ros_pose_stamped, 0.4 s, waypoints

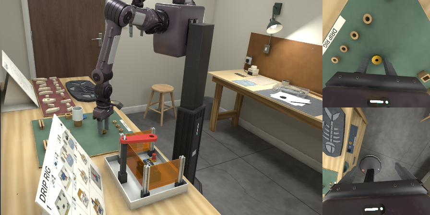R 504 -182 393, 0 0 -100, 0 -100 0, 110. L 97 526 33, 0 0 -100, -23 97 0, 44. Base. Camera -759 1318 655, 51 -77 -39, -81 -58 8
right_pose: {position: {x: 0.5041, y: -0.1822, z: 0.3931}, orientation: {x: 1.000, y: 0.000, z: -0.001, w: 0.000}}
right_gripper: {position: 0.1100}
left_pose: {position: {x: 0.0967, y: 0.5257, z: 0.0326}, orientation: {x: -0.116, y: 0.993, z: 0.001, w: 0.002}}
left_gripper: {position: 0.0438}
base: {forward: 0.0000, left: 0.0000, turn_left: 0.000}

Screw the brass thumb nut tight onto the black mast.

right_pose: {position: {x: 0.5041, y: -0.1823, z: 0.3931}, orientation: {x: 1.000, y: 0.000, z: -0.001, w: 0.000}}
left_pose: {position: {x: 0.0955, y: 0.5257, z: 0.0263}, orientation: {x: -0.116, y: 0.993, z: 0.002, w: 0.001}}
base: {forward: 0.0000, left: -0.0001, turn_left: 0.000}
